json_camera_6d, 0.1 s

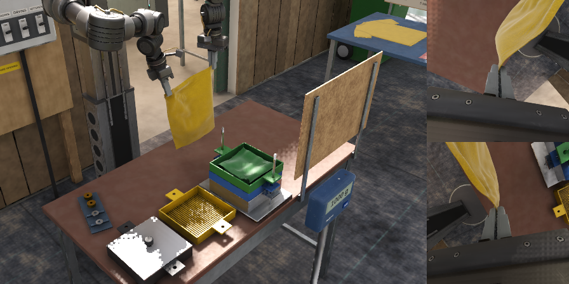R -167 -185 1655, 23 75 62, 50 45 -73, 2. L -3 -299 1750, 0 84 55, -90 -24 36, 2. Base. Camera 1049, 1 -83 -55
{"right": {"position": [-0.167, -0.185, 1.655], "rotation": [0.831, -0.484, 0.273, 0.505, 0.453, -0.735], "gripper": 0.002}, "left": {"position": [-0.003, -0.299, 1.750], "rotation": [-0.434, 0.491, -0.755, -0.901, -0.241, 0.361], "gripper": 0.002}, "base": [0.000, 0.000, 0.000]}

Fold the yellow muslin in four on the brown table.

{"right": {"position": [-0.185, -0.189, 1.647], "rotation": [0.779, -0.482, 0.401, 0.608, 0.426, -0.670], "gripper": 0.000}, "left": {"position": [-0.017, -0.295, 1.764], "rotation": [-0.562, 0.450, -0.694, -0.827, -0.311, 0.468], "gripper": 0.000}, "base": [0.000, 0.000, 0.000]}
